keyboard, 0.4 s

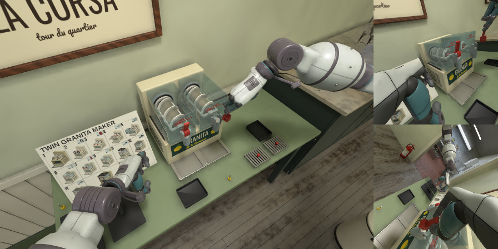R 155 505 517, -29 91 29, -76 -3 -65, 6, tips 21 37 153, 24 73 155, 9 55 79. L -158 643 314, 30 93 22, 14 18 -97, 28, tips 24 -24 133, 25 -92 135, 8 -54 92. Base. Camera 869, -2 75 66, 100 2 0

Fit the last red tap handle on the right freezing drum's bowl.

R> a25 r12 w16 e13 x6 thumb 2 -1 0 middle 0 1 -1
